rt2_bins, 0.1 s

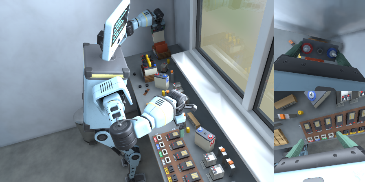R 333 -436 205, 0 1 -100, 0 -100 -1, 110. L 565 666 216, 0 39 -92, 100 -1 0, 100. Base. Camera 97 -1125 1113, 7 76 -65, 96 -22 -15

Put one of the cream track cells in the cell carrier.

0 128 128 128 128 128 128 0 128 128 118 128 128 128 47 128 128 128
